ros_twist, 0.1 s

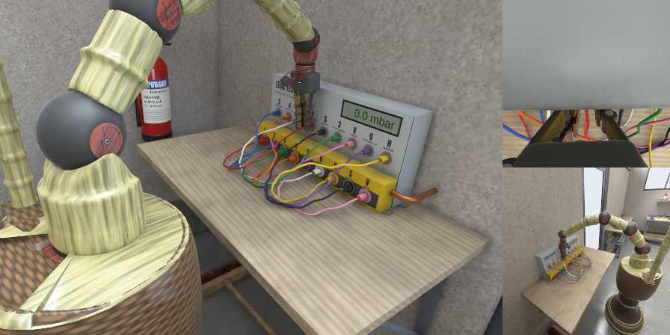R 804 77 155, 12 -3 -99, -22 -97 0, 16. Base. Camera -174 -527 527, 68 59 -43, 66 -75 4

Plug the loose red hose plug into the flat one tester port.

twist: {linear: {x: 0.000, y: 0.000, z: 0.000}, angular: {x: 0.00, y: 0.00, z: 0.00}}
gripper: {position: 0.000}
cmd_vel: {linear: {x: 0.000, y: 0.000}, angular: {z: 0.00}}
